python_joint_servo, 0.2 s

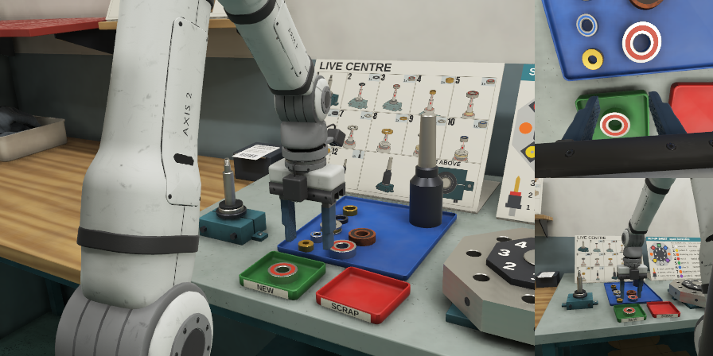R joints -12 16 121 0 44 9, 479 88 55, 0 0 -100, 5 -100 0, 58. Torso joints 425. Base. Camera -218 -379 446, 75 58 -32, 60 -80 -6
arm.servo_j([-0.209, 0.275, 2.104, -0.004, 0.760, 0.158])
arm.gripper.move(0.058)
torso.move(0.425)
base.move(0.000, 0.000, 0.000)

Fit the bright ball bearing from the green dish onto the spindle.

arm.servo_j([-0.255, 0.200, 2.218, -0.001, 0.725, 0.201])
